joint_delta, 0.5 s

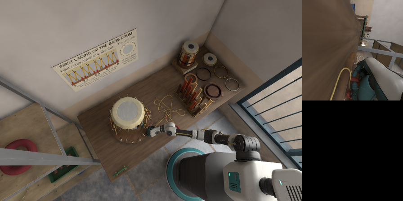R joints 6 16 75 63 -20 -117, 549 -328 28, 74 -41 -53, 52 85 8, 3, tips 11 35 105, 18 59 109, 6 45 63, -10 43 56, -22 42 51. Torso joints 400. Base. Camera 529 -38 1405, 1 -38 -92, -99 -10 3

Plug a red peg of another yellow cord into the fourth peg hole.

R459494577401494600515t508488502i500507499m500499510r500498506l500499504 B500500500
